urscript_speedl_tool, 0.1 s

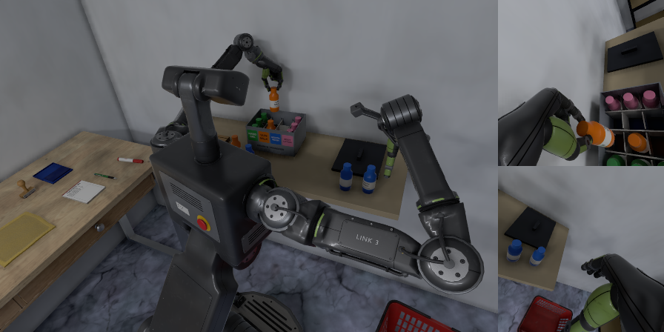R 333 533 669, 0 100 1, 66 -1 75, 96, tips 15 -12 123, 21 106 124, 4 106 125, -13 107 122, -28 104 102. L 47 561 1265, 0 100 0, -100 0 -8, 10, tips 15 -28 124, 15 -63 125, 7 -44 63, -10 -42 56, -22 -42 51. Base. Camera 797, -6 60 80, 99 10 0

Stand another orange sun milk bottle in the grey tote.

speedl(in_tool([0.000, 0.000, 0.000, 0.00, 0.00, 0.00]), a=5) # right
rq_move(0) # right
set_thumb([0.000, 0.000, 0.000]) # right
set_index([0.000, 0.000, 0.000]) # right
set_middle([0.000, 0.000, 0.000]) # right
set_ring([0.000, 0.000, 0.000]) # right
set_little([0.000, 0.000, 0.000]) # right
speedl(in_tool([0.004, 0.000, 0.006, 0.00, 0.00, 0.00]), a=5) # left
rq_move(255) # left
set_thumb([0.000, 0.000, 0.000]) # left
set_index([0.000, 0.000, 0.000]) # left
set_middle([0.000, 0.000, 0.000]) # left
set_ring([0.000, 0.000, 0.000]) # left
set_little([0.000, 0.000, 0.000]) # left
set_base([0.000, 0.000, 0.00])
